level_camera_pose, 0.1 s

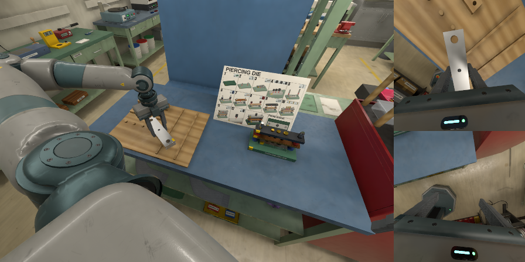R 468 406 18, 0 100 0, 74 0 -67, 128. L -176 527 467, 4 100 -2, 80 -2 60, 50. Base. Head 42 48. Camera 639, 0 75 66, 100 0 0
R617601254500600500574500433128 L456632367504600498580498560050 B500500500 E500500

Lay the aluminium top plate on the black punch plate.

R617602254500600500574500433128 L468629367504600498592497540040
